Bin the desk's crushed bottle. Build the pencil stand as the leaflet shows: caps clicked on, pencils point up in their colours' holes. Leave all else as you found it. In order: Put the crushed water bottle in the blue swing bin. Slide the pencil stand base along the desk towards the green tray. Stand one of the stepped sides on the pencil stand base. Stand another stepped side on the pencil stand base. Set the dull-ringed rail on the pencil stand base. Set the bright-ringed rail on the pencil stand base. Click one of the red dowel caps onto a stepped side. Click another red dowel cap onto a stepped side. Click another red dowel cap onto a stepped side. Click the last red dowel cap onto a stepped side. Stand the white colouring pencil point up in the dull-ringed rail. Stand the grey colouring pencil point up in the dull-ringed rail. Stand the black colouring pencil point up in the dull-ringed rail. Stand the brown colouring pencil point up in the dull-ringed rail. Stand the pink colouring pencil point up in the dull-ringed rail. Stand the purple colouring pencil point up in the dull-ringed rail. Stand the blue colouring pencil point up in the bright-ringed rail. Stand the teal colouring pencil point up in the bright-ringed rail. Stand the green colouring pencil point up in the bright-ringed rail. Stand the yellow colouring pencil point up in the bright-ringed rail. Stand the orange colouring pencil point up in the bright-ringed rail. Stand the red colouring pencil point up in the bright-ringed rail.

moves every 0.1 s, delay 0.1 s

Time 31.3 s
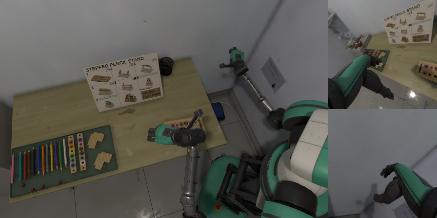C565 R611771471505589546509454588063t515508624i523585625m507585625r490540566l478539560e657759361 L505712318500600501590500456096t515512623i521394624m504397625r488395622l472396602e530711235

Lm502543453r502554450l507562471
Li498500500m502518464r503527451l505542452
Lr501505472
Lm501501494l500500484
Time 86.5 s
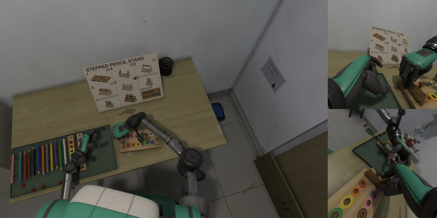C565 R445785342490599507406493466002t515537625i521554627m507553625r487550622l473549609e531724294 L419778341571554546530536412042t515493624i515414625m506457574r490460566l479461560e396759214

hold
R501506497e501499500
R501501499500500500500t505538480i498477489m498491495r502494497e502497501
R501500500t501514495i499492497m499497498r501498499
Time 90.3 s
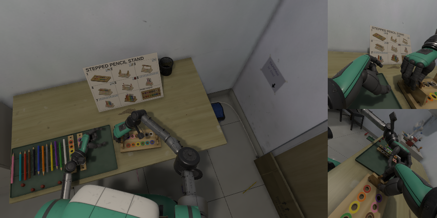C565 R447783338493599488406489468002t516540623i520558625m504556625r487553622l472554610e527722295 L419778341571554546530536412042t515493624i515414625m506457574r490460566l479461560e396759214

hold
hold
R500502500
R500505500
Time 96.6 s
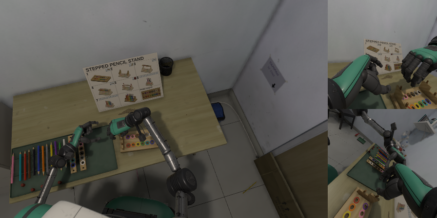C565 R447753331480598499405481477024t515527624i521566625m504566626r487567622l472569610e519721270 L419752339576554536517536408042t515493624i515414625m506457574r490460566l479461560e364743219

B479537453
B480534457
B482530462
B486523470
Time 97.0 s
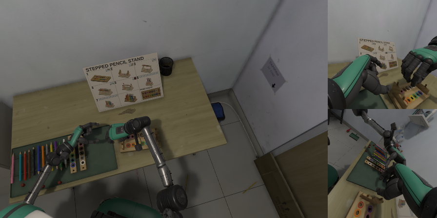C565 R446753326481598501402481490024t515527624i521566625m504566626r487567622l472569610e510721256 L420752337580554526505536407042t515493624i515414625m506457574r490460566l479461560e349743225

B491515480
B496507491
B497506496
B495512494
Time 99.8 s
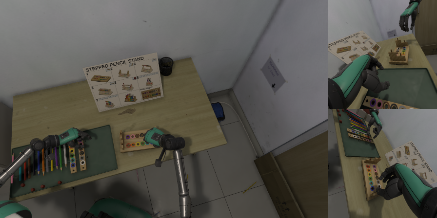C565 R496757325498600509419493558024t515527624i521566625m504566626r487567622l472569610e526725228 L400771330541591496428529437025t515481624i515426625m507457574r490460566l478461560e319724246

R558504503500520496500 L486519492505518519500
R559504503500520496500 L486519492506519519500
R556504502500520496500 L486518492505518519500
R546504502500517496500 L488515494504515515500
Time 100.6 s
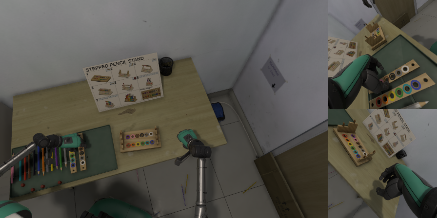C565 R531760326509599507450499586024t515527624i521566625m504566626r487567622l472569610e532722222 L390783325501600499404501471025t515481624i515426625m507457574r490460566l478461560e317717255

L499500500500501500500
L500500500
hold
hold
L501510500501500500500
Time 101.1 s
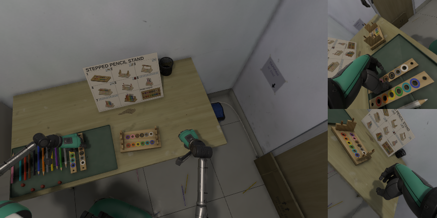C565 R531760327509599507450499587024t515527624i521566625m504566626r487567622l472569610e532722222 L390783325501600499404501472025t515481624i515426625m507457574r490460566l478461560e317717255

L501521500
L500522499
L500516500
R500499500 L500509500
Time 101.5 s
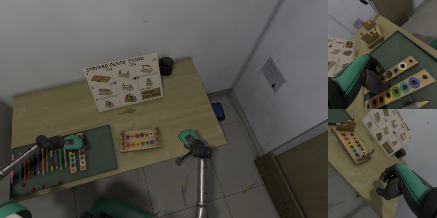C565 R531760327509599507450499587024t515527624i521566625m504566626r487567622l472569610e532722222 L390790325501600500404501472025t515481624i515426625m507457574r490460566l478461560e319721254

hold
hold
Lt500498500i500502500
Lt500495500i500504500
hold
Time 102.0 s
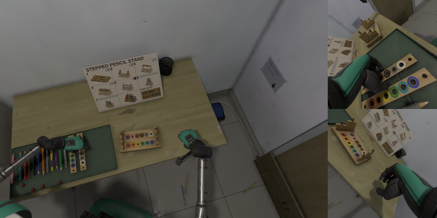C565 R531760327509599507450499587024t515527624i521566625m504566626r487567622l472569610e532722222 L390792325501600500404501472024t515480624i515427625m507457574r490460566l478461560e319722254

Li500504500
Lt500497500i500504500
Lt500497500
Lt500497500i500504500
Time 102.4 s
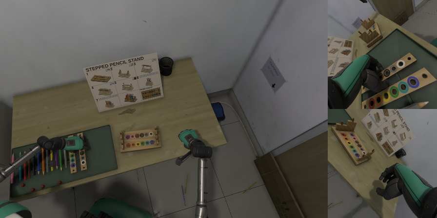C565 R531760327509599507450499587024t515527624i521566625m504566626r487567622l472569610e532722222 L390792325501600500404501472018t515476624i515431625m507457574r490460566l478461560e319722254

Lt500501500i499500500
Lt500495499i500506499m500500499r500500499l500500499
Lt500489497i501511497m500500497r500500497l501500497
Lt501485496i502515496
Lm500500497r500500497
Lt501485497i502514496m500500497r500500497l501500498
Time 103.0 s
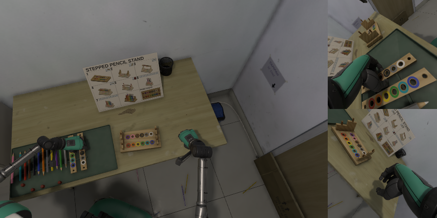C565 R531760327509599507450499587024t515527624i521566625m504566626r487567622l472569610e532722222 L390792325501600500404501472014t515474624i515433625m507457571r490460563l479461557e319722254

Lm500500497l501500498
Lm500500497r500500497l500500498
L500497500i502515496m500500497r500500497l500500498
L501484500500499501500
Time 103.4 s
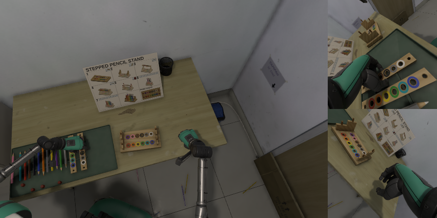C565 R531760327509599507450499587024t515527624i521566625m504566626r487567622l472569610e532722222 L390792325501600500404501472014t515474624i515433625m507456568r490460561l479461555e319722254

L504470501500498501500m500500497r500499497l500499498
L517461504500491500500
L531458508500484500500
L542460512500478500500t501485496m500499498r499499499l500499499
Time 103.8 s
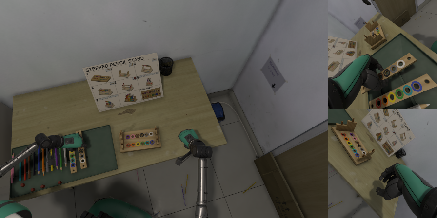C565 R531760327509599507450499587024t515527624i521566625m504566626r487567622l472569610e532722222 L395779326500600500407500463014t515474624i515433625m507456565r490459557l479460552e318718257

L548465515500475500500
L552472516500472499500
L553477516501471499500r500498499l500499499e551537522
Re503497499 L554481516501471500500
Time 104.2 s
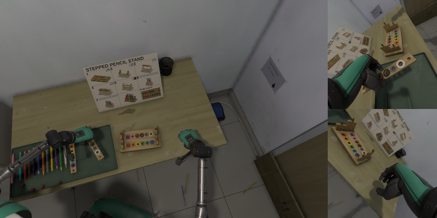C565 R531760327509599507450499587024t515527624i521566625m504566626r487567622l472569610e532722222 L415765332500600500426500433014t515474624i515433625m507455563r490459557l478459552e333730266

L554484516500471500500
L554485516500471500500
L554487516501471500500
L555491516501471500500
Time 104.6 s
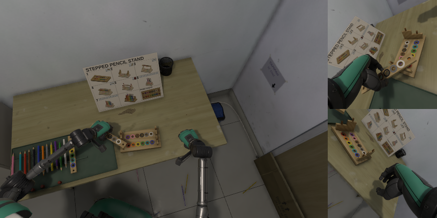C565 R531760327509599507450499587024t515527624i521566625m504566626r487567622l472569610e533721222 L435759337500600499455499411014t515474624i515433625m507455563r490457556l478458551e354738273

L555497515500472500500
L555503515500472500500e566483518
L551508515500473500500e561477515
L536515511501480500500e546483506
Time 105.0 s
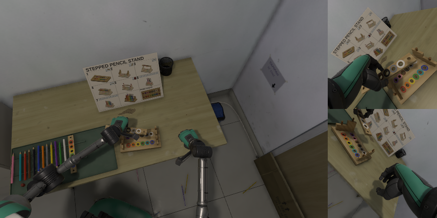C565 R531760327509599507450499587024t515527624i521566625m504566626r487567622l472569610e533721222 L461757345500600499499499400014t515474624i515433625m507455563r490457556l478458551e391732282

L521520505501489500500
L507519502500495500500
L501513500
L499508500
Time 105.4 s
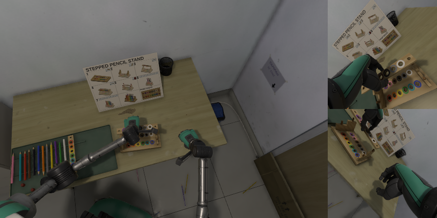C565 R531760327509599507450499587024t515527624i521566625m504566626r487567622l472569610e533721222 L469763347500600500515500401014t515474624i515433625m507455563r490457556l478458551e398731282

hold
hold
L500500499
hold
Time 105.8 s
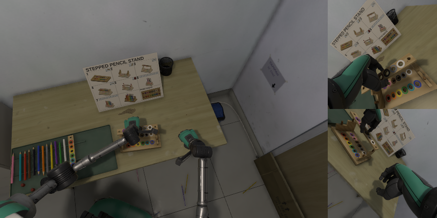C565 R531760327509599507450499587024t515527624i521566625m504566626r487567622l472569610e533721222 L469765347500600500515500401014t515474624i515433625m507455563r490457556l478458551e398731281

hold
L501503500
L501505500499501499500
L501506499
L500505500
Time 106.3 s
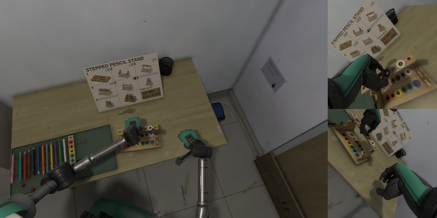C565 R531760327509599507450499587024t515527624i521566625m504566626r487567622l472569610e533721222 L470766347501600499514499401014t515474624i515433625m507455563r490457556l478458551e398731281

L500504500
L500504500
hold
L500501499
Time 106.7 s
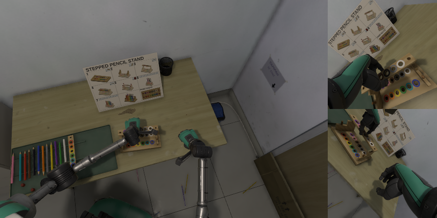C565 R531760327509599507450499587024t515527624i521566625m504566626r487567622l472569610e533721222 L470768347501600499514499401014t515474624i515433625m507455563r490457556l478458551e398732281

hold
hold
L499503500
L499507500
L499508500
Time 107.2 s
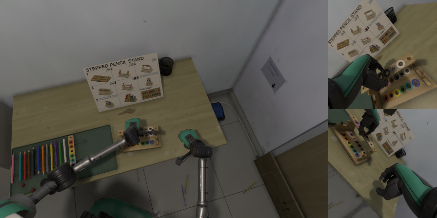C565 R531760327509599507450499587024t515527624i521566625m504566626r487567622l472569610e533721222 L470769347501600499514499401014t515474624i515433625m507455563r490457556l478458551e398732280

L500507500t500489497i502511497
L500505500t500496499i501504499
Lt500501500i500499500
Lt500501500
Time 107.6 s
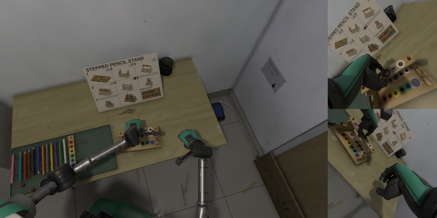C565 R531760327509599507450499587024t515527624i521566625m504566626r487567622l472569610e533721222 L470772347501600499514499401016t515475624i515432625m507455563r490457556l478458551e398732280

Lt500502500i500498500
Lt500502500i500498500
Lt500506500i500494500m500500502r500501501l500501501
Li500495500m500501506r500500503
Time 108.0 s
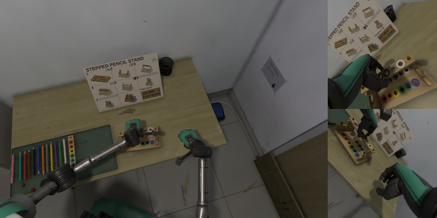C565 R531760327509599507450499587024t515527624i521566625m504566626r487567622l472569610e533721222 L470772347501600499514499401019t515477624i515430625m507455563r490457556l478458551e398732280

Lt500504500r500501504l501502505
Lm499500506r500503504l501501503
Lm499500506r500502506l501501506
L500498500
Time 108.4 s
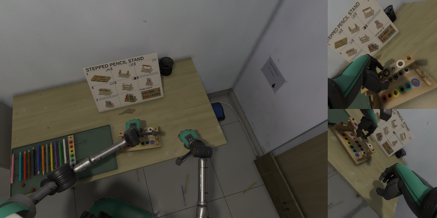C565 R531760327509599507450499587024t515527624i521566625m504566626r487567622l472569610e533721222 L470772347501600499514499401025t515481624i515426625m506456571r490460561l479460555e398732280

L500495500m500500502r500500504l500501504
L500482500m500500501l500500502
L496470499500502500500m500500501r500500502
L479467494500509500500t501495500i501505500r500500501e471503507
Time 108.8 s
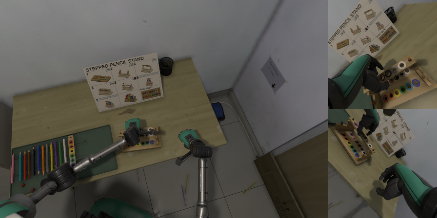C565 R531760327509599507450499587024t515527624i521566625m504566626r487567622l472569610e533721222 L469765347501600499513499401025t515481624i515425625m506457573r490460566l478461559e397732281

L460474488501518499500t500499500i500501500e443509505
L445485484502524499500t501494499i501505499r500500499e424513497
L439494481502527499500t500501500i500499500r499500500e417509488
L437503480502528499500r500500501
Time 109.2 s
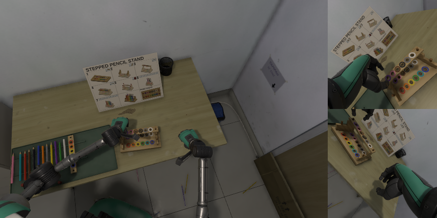C565 R531760327509599507450499586024t515527624i521566625m504566626r487567622l472569610e533721222 L449758341503600501482502402020t515477624i516429625m506457574r490460566l478461559e369736280

L438507481502528498500i499498501r500500501
L439512481502528498500
L440514481502528498500
L440516481502528499500
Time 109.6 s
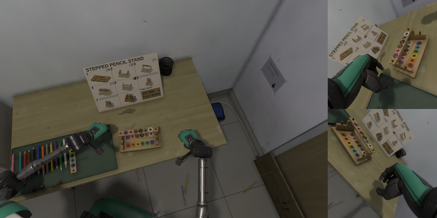C565 R531760327509599507450499587024t515527624i521566625m504566626r487567622l472569610e533721222 L423763334506600504446507416023t515480624i515426626m506457574r490460567l478461560e334728269

L441517481502527498500
L447518483502524498500
L453518485501522498500
L459518488501519498500
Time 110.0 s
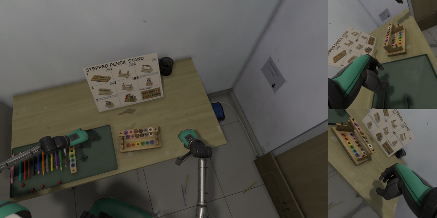C565 R531760326509599507450499587024t515527624i521566625m504566626r487567622l472569610e533721222 L401770327510599505420511441023t515480624i515426626m506457574r490460567l478461560e312701262

L465516492501515499500
L469515493501512499500
L471515493501512499500
L472515493501512499500
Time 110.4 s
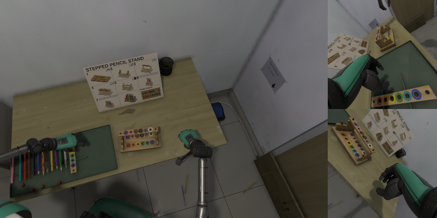C565 R531760327509599507450499587024t515527624i521566625m504566626r487567622l472569610e533721222 L387777324512599505410513458023t515480624i515426626m506457574r490460567l478461560e310685265

L474515493501512499500
L478512494501510499500
L486508496501507499500
L492504497
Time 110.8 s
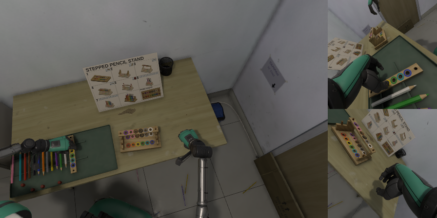C565 R531760327509599507450499587024t515527624i521566625m504566626r487567622l472569610e533721222 L379782322514599505405515471023t515480624i515426626m506457574r490460567l478461560e310683265

L497502498500502500500
L499501499
hold
hold
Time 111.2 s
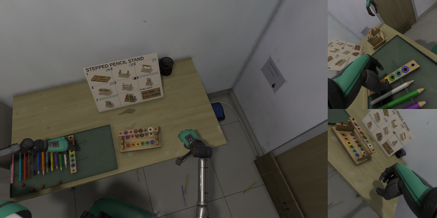C565 R531760327509599507450499587024t515527624i521566625m504566626r487567622l472569610e533721222 L378783321514599504405515473023t515480624i515426626m506457574r490460567l478461560e310684265

L500499500
hold
L500504500
L499514501499499501500
L499521501
L500519501500499500500
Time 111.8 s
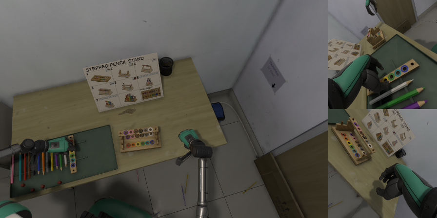C565 R531760327509599507450499587024t515527624i521566625m504566626r487567622l472569610e533721222 L377786322514599504405514472023t515480624i515426626m506457574r490460567l478461560e310691263

L500513500
hold
hold
Lt500498500i500504499
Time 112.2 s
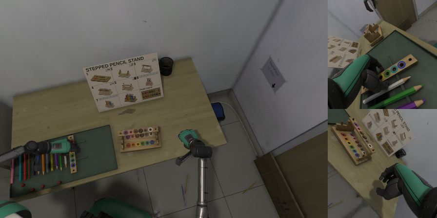C565 R531760327509599507450499587024t515527624i521566625m504566626r487567622l472569610e533721222 L377791322514599504405514471023t515480624i515426626m506457574r490460567l478461560e310695261

L500500500t500495500i500507499
Li500506500
Lt500496500
Lt500496500i500504500
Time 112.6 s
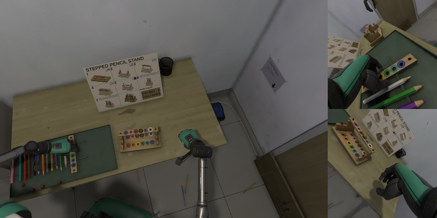C565 R531760327509599507450499587024t515527624i521566625m504566626r487567622l472569610e533721222 L377791322514599504405514471017t515476624i515431625m506457574r490460567l478461560e310695261

Lt500499499i500503499r500500499
Lt501495499i501507498m500500499r500500498l501500499
Lt501490497i502511497m500500497r500500497l501500497
Lt501489498r500500497
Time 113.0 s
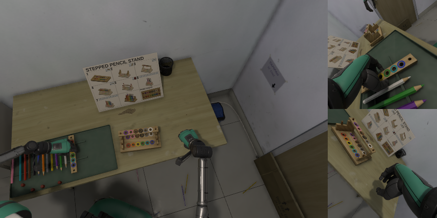C565 R531760327509599507450499587024t515527624i521566625m504566626r487567622l472569610e533721222 L377791322514599504405514471016t515476624i515433625m506457573r490460565l479461559e310695261

Lt501489498m500500497r500500497l501500497
Lm500500497r500500497
Lm500500497r500500497l500500498
Lm500500497r500500497l500500498
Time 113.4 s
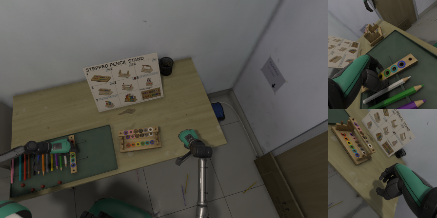C565 R531760327509599507450499587024t515527624i521566625m504566626r487567622l472569610e533721222 L377791322514599504405514471015t515475624i516434625m506457569r490460562l479461556e310695261

L500498500
L501486500m500500497r500499497l500499498
L504471500
L519462502500501500500m500500497l500499498
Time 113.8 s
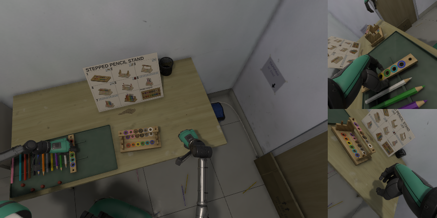C565 R531760327509599507450499587024t515527624i521566625m504566626r487567622l472569610e533721222 L378785322514599504405514471015t515475624i516434625m506457566r490460558l479460553e310688263

L535461504500502499500
L547465507501501499500m500499498r500499499l500499499
L553471508501498499500e504535499
L555477509502492498500
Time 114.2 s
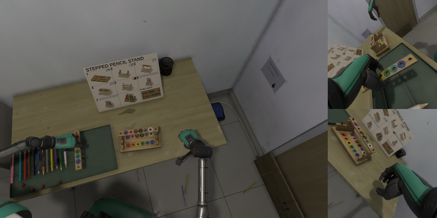C565 R531760327509599507450499587024t515527624i521566625m504566626r487567622l472569610e533721222 L396771324515599505405515472015t515475624i516434625m506456563r490459557l478459551e311692264

L557482509502486498500m500499499r499499499
L555487508501482499500
L553489508502479499500
L553492508502475498500
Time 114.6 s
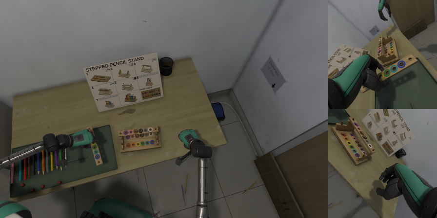C565 R531760327509599507450499587024t515527624i521566625m504566626r487567622l472569610e533721222 L417765327515598509412517455015t515475624i516434625m506455562r490458556l478458551e316706267

L555492509502472498500
L555493510502471498500
L553496509502470498500
L549499507502470499500
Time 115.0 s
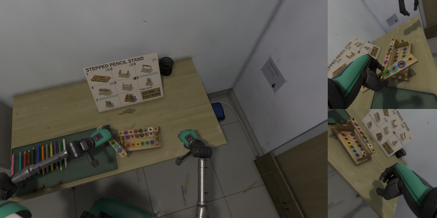C565 R531760327509599507450499587024t515527624i521566625m504566626r487567622l472569610e533721222 L442762331512598517441521422015t515475624i516434625m506455562r490458556l478458551e345736269

L544501506501470499500
L539504505501471499500
L535507504501471500500
L532509503501471500500e558499506
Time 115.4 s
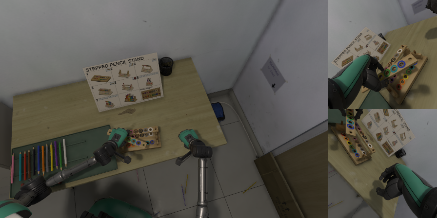C565 R531760327509599507450499587024t515527624i521566625m504566626r487567622l472569610e533721222 L460762334506597522478523405015t515475624i516434625m506455562r490458556l478458551e374745268

L531510504501471500500e554489513
L526512504501474500500e548488508
L518516502500483500500
L509518500500491500500
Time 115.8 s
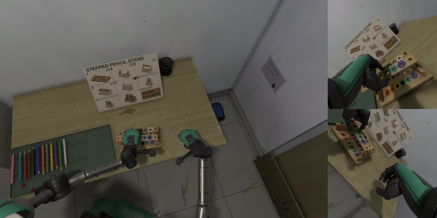C565 R531760327509599507450499587024t515527624i521566625m504566626r487567622l472569610e533721222 L470766335499597524510524403015t515475624i516434625m506455562r490458556l478458551e390741271

L502514500
L500509500
L499505500
L500502500
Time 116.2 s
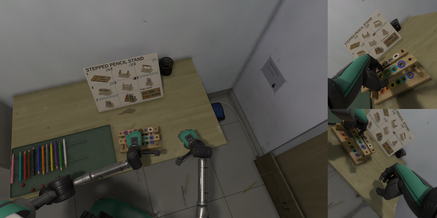C565 R531760327509599507450499587024t515527624i521566625m504566626r487567622l472569610e533721222 L471771335497597524515524404015t515475624i516434625m506455562r490458556l478458551e395741270

L500501500t502489498i500509498r500499499
hold
hold
hold
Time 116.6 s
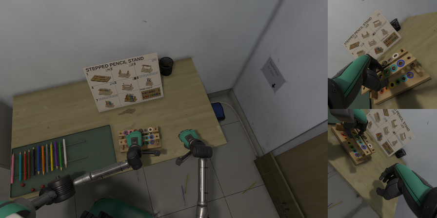C565 R531760327509599507450499587024t515527624i521566625m504566626r487567622l472569610e533721222 L471772335497597524515524404015t516474624i515433625m506455562r490457556l478458551e395741270

L499502498499500500500
L499505497498499500500
L500506498
L500506499499500500500
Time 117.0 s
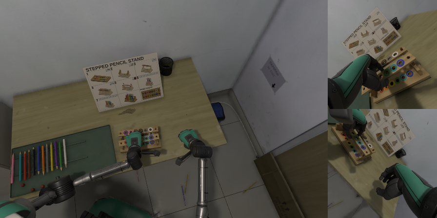C565 R531760327509599507450499587024t515527624i521566625m504566626r487567622l472569610e533721222 L471773334497598522516522404015t517474624i515433625m506455562r490457556l478458551e396741269

L500505499t500490497i502510497
L500504499
L500505499
hold
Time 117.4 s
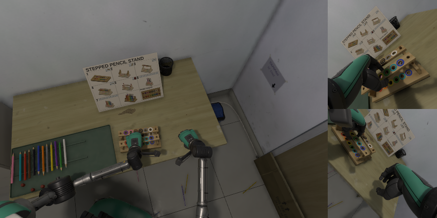C565 R531760326509599507450499587024t515527624i521566625m504566626r487567622l472569610e533721222 L471774334497598522516522404015t516473624i515432625m506455562r490457556l478458551e395741269

Lt499492498
hold
hold
L499503500499502501500
L499502499499504501500
